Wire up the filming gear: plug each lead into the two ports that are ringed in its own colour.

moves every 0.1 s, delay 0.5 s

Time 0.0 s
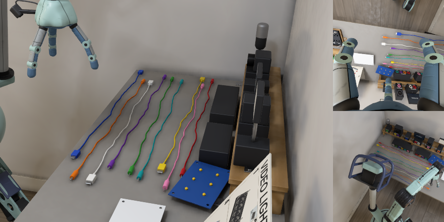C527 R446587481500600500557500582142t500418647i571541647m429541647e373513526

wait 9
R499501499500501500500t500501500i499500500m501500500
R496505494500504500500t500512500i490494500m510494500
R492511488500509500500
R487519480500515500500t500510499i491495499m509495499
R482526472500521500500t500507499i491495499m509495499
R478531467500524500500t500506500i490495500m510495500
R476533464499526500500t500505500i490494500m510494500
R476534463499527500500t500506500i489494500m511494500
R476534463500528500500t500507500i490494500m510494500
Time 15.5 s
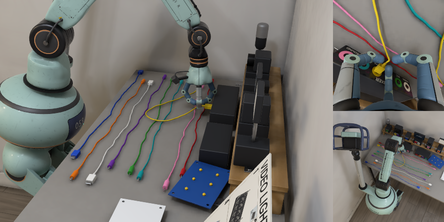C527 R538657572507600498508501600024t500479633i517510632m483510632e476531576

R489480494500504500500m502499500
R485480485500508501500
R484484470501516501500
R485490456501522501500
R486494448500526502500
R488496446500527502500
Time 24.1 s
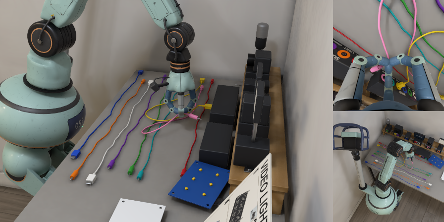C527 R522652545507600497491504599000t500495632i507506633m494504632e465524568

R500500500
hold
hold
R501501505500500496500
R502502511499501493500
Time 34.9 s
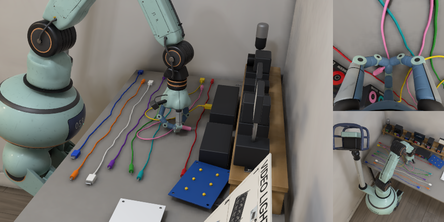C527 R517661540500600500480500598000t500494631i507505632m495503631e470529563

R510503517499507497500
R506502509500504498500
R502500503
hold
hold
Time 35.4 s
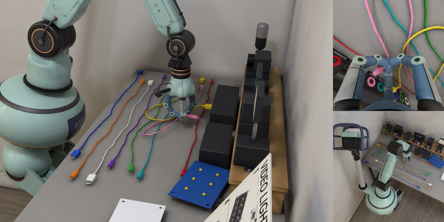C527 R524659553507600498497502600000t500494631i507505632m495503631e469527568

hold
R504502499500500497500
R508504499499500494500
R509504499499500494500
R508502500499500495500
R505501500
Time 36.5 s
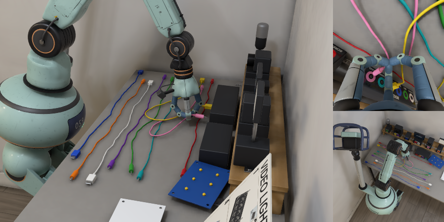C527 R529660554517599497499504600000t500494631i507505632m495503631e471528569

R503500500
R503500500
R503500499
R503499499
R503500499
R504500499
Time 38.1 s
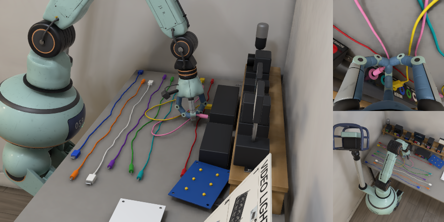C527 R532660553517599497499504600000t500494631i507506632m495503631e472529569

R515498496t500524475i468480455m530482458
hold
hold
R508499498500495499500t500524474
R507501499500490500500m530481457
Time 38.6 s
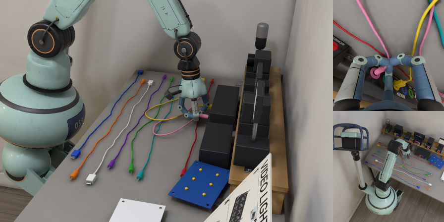C527 R536660553516599497499503600000t500495631i507506633m495504631e474531568

R506501499500488500500
R506502499500489500500
R506501499500493500500t500525474
hold
hold
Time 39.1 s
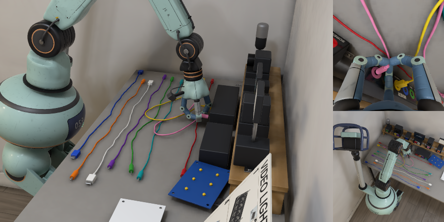C527 R536661552517599498492504600000t500495631i507506633m496504632e475531568

R508499498
R511499498
R512499498
R511499497
R511499497
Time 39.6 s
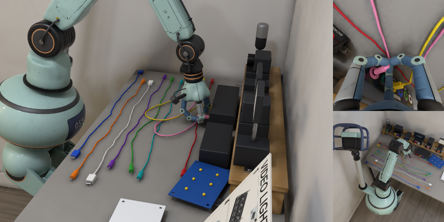C527 R537662552517599499482504598000t500496631i507506633m496504632e475532567

hold
hold
R505499499
R501499500i468479455
R500499500t500517483i474483469m523485471
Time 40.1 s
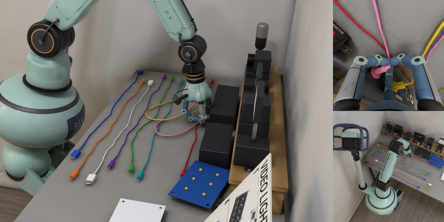C527 R538662552517599500481504598000t500496631i507507633m496504632e476533567

R499499500t500500495i492493489m505495490
R498499500t500487501i507502499m489504500
R497498500t500485502i510504500m486506501
R497498500t500486503i510506501m485507502
Rt500494501i507504501m493504502
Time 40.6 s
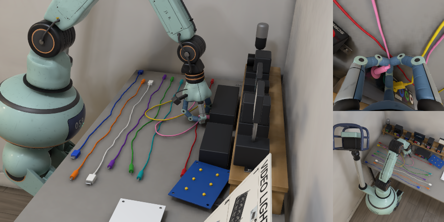C527 R538662552517598499482504598000t500496631i507506633m496504632e476532567

Rt500499500i502501501m498501501
Rt500502500i499500500m501500500
R500499500i498499500
R497492501
R494484500
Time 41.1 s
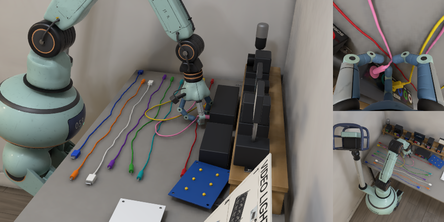C527 R536661552517599499482504598025t500479633i518510632m482510632e475531568

R489479495500503500500
R485479486500507501500t500494500i506503500m495503500
R484482470500513503500t500486503i516509507m484509507
R484486456500518504500t500481510i525514514m476514514
R484490448501522504500t500477513
R485492446501523504500
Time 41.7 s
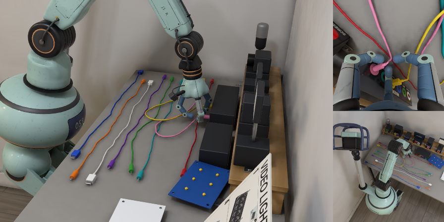C527 R535657552517599499482504598023t500481633i517510633m483510632e470528568

R486493445501523505500m496502502
R486493445501523505500
R486493445502523504500
R486493446502522503500t500499500
R486494449502521503500
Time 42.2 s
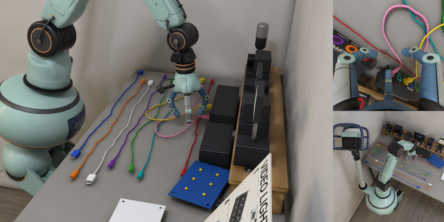C527 R526649532511599497513502599075t500457644i540523646m460523645e465525562

R488495456501519503500
R492496468501514502500
R495497479501509501500
R498499490
hold
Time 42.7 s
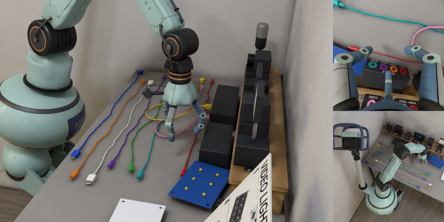C527 R517645503503600498553500585081t500452647i542524647m458524647e465530549

R500500500
hold
R501500500499500500500
R505500497495500499500
R510500494491499497500
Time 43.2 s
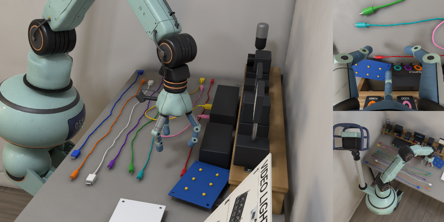C527 R514643490500600500567500574082t500451647i542524647m458524647e466533544

R516501490485499496500
R521503487481499494500
R523503485479500493500
R522504485479501493500
R519507488483501494500
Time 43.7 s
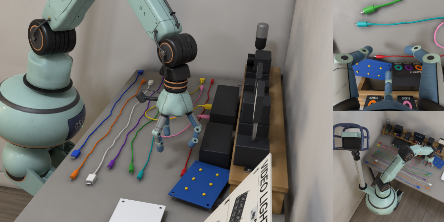C527 R515643489501600495567503574082t500451647i542524647m458524647e466533545

R515511491487501495500
R509514495493500497500
R503516499
R500517500499500499500
R499515500
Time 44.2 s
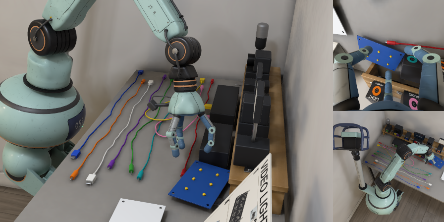C527 R526645481511592462568521570082t500451647i542524647m458524647e470534549

R498511500
R497506500
R492502501
R486500503
R482500504
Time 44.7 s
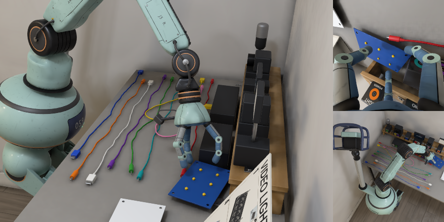C527 R529654479514588454569524568082t500451647i542524647m458524647e474538547

R480500504
R480500503
R482498503t500506499i495497498m505497499
R488490502t500512492i490494492m510494492
R493481502501501501500t500512490i490494490m510494490
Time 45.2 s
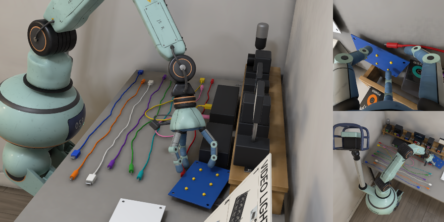C527 R525655480515588454569524568081t500451647i542524647m458524647e472536548

R494476503505505502500t500512488i489494489m511494488
R494477506509510503500t500510493i490494493m510494493
R496484508513514504500t500507496i490495496m510494496
R497492509515516503500i492495499m508495499
R497495509516518502500t500503499i495497499
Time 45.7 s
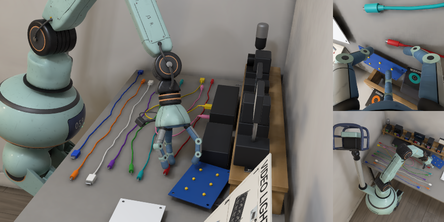C527 R516652482515588454569524568064t500460642i534520642m465520642e466531550

R496496509517518501500t500504500i495497500m505497500
R496495508517518499500t500506500
R497495507515517498500t500504499i496498498m504498498
R497497506512514498500t500513493i485491488m516491488
R498498504509510499500t500502498i495497497m504498497
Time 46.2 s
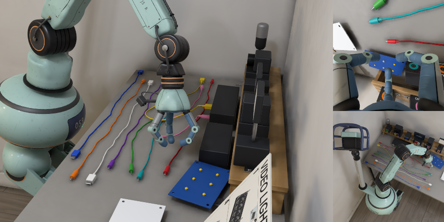C527 R514643486502596471583515554034t500472633i521512633m479512633e464529550

R499499502505505499500t500509495i488493492m512493492
Rt500497504i508505506m492505506
hold
hold
hold
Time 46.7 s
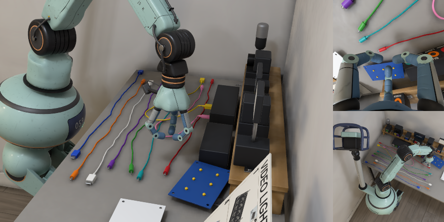C527 R512641491499600497595501530010t500483629i510506627m491505627e464531546

Rm498501501
hold
hold
R500505499500505500500
R501511499500511500500
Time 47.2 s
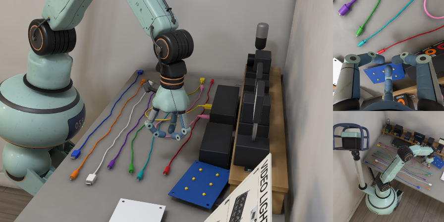C527 R512641491500600500596500527020t500482632i515509632m485509632e464531545

R503518499500518500500
R504524498500523500500
R504528498499526500500
R503530498499525500500
R502530499500518500500
R501528499500512500500t500505500i496498500m504497500
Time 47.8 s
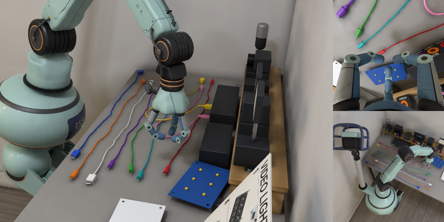C527 R512645491500600500599500512022t500481633i516510632m484510633e466533544

R501521499
R500513500t500505500i496498500m504497500
R500506500500500499500t500504500i496497500m505498500
Rt500504500i496497500m505498500
Rt500504500i496498500m504498500
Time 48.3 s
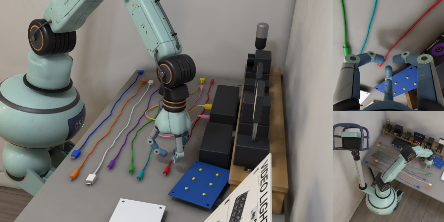C527 R514660490499600500597501476022t500481633i516510632m484510633e471541539

Rt500504500i496498500m504497500
Rt500505500i496498500m504497500
Rt500505500i496497500m500499500
Rt500500499i495497499
Rt500507495i491495493m509494493
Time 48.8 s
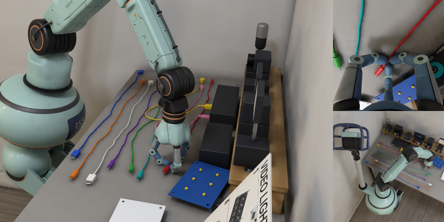C527 R514664489500600500596500473007t500489633i510506632m491506633e472543537

Rt500518485i478487478m523486478
Rt500526474i470483460m530482461
Rt500528472i468482455m529482459
Rt500527472
hold
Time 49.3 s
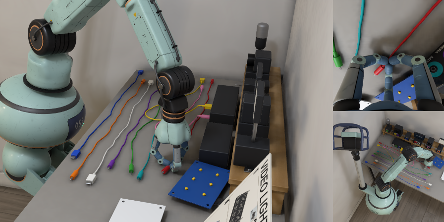C527 R514664489500600500596500473004t500490634i508505634m491506633e472543538

Rm529480459
Rt500526472
Ri468482456
R499499500m529479458
R499491500
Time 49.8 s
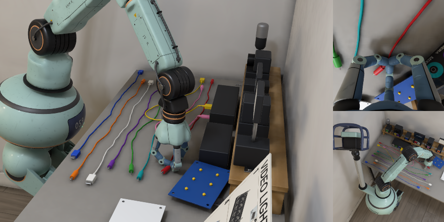C527 R514664489500600500596500473000t500494632i507504632m496506631e472543538

R500482501500498501500t500526473i469482458m528480460
R501474506500491501500t500524477i471484464m526481466
R501471512499482500500t500521481i474485470m523483472
R501479518499474500500t500518485i477487476m520484478
R502489521499468501500t500515488i481489482m516487483
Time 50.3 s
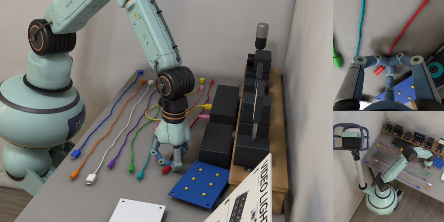C527 R514663490500600500596500473000t500493633i507503633m497506632e472542538

R503496522499466501500t500516486i479488479m518486481
R502498523499466500500t500519483i476487474m521484476
R501499522499466500500t500522480i473485469m523483471
R501499522499465500500t500524477i471484464m525481466
R502499522499466500500t500526474i469483459m527480461
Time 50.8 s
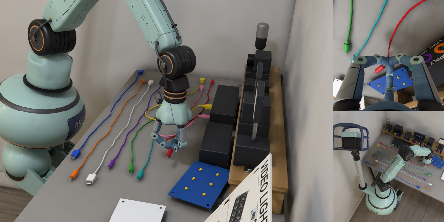C527 R514652496500600498600501510000t500493633i507504633m497506632e468534546

R502499523499466499500t500527471i468482454m529479456
R502498523500466499500
R502499522500466499500
R502499522499466499500
R502501522499466499500t500527471
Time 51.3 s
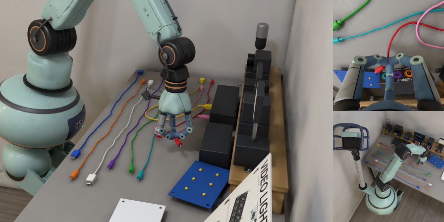C527 R516651509502600496573502568000t500493633i507504633m497506632e466530553

R504507519500469499500
R508514515500474499500
R509517509500484499500
R507516503501493499500
R504510500
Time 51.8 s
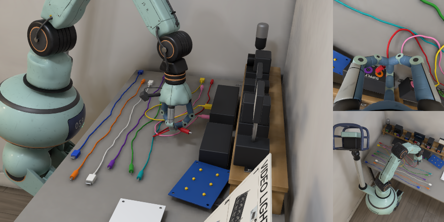C527 R517651521506600496518503598000t500494633i506503633m497506632e464526558

R502504500500500500500
hold
hold
hold
hold
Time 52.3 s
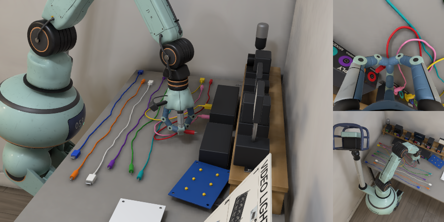C527 R521658525508600499492502600000t500494633i506503633m497506632e469530557

R505499502500503499500
R511499504500506498500
R513499504499505498500
R511499503499503499500
R506499501500502499500t500527471
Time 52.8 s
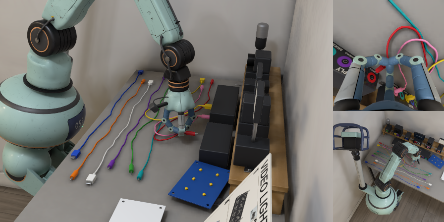C527 R521658525508600498492502600000t500494633i506503633m497506632e469530557

R502500500
hold
Rm529479455
hold
R500501500
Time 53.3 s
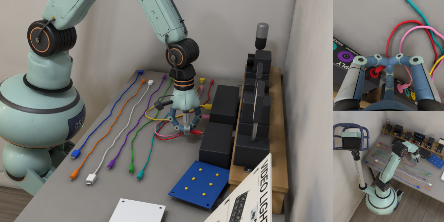C527 R526658526510599497499503600000t500494633i506503633m497506632e470531558

Rt500525474i470483460m528480461
R502501500t500522479i472484467m525481468
Rt500521481i474485470m524482471
R502500500
R503500500t500518484i477487475m521484476
R503500499t500515488i480489481m517486482
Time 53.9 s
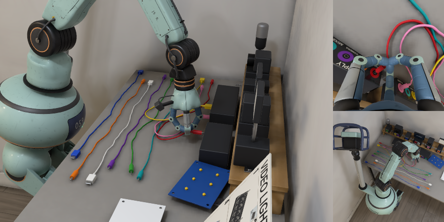C527 R526658526511599497500503600000t500494633i506503633m497506632e471531558

R504500499t500516486i479488479m518485480
R506499498500500501500t500519483i476486474m521483475
R509498498500499502500t500521480i473485469m524482470
R511498497t500524477i471484464m526481465
R513499497t500526474i469483459m528480460
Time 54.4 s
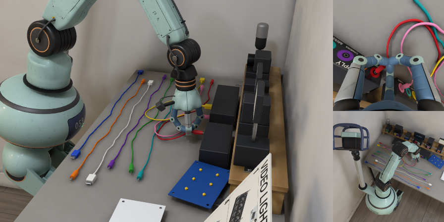C527 R527658526510599497500503600000t500494633i506503633m497506632e471531558

R514499497t500527470i468481453m529478454
R513500498i468481454
R514500497t500527471
hold
hold
